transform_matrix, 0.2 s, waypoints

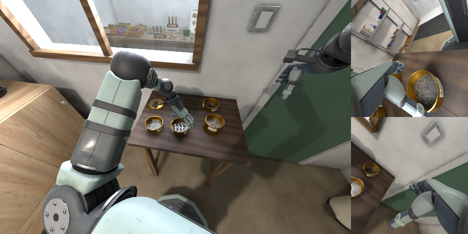R 550 -156 329, 0 0 -100, 100 0 0, 81, tips 13 -10 103, 18 89 104, 3 90 105, -11 90 102. L 478 161 68, 0 -1 -100, 26 97 0, 81, tips 13 26 94, 17 -105 94, 3 -106 95, -11 -105 92. Camera 125 32 558, 59 26 -76, 40 -92 0
right matrix: 0.000 1.000 -0.002 0.550 1.000 0.000 -0.001 -0.156 -0.001 -0.002 -1.000 0.329; gripper: 0.081; thumb: 0.013 -0.010 0.103; index: 0.018 0.089 0.104; middle: 0.003 0.090 0.105; ring: -0.011 0.090 0.102
left matrix: -0.967 0.256 0.004 0.478 0.256 0.967 -0.006 0.161 -0.006 -0.005 -1.000 0.068; gripper: 0.081; thumb: 0.013 0.026 0.094; index: 0.017 -0.105 0.094; middle: 0.003 -0.106 0.095; ring: -0.011 -0.105 0.092

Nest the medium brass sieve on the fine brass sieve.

right matrix: 0.000 1.000 -0.001 0.550 1.000 0.000 -0.001 -0.156 -0.001 -0.001 -1.000 0.329
left matrix: -0.967 0.256 0.002 0.477 0.256 0.967 0.000 0.165 -0.002 0.001 -1.000 0.057; thumb: 0.013 0.027 0.094; index: 0.017 -0.105 0.095; middle: 0.003 -0.105 0.095; ring: -0.011 -0.105 0.093
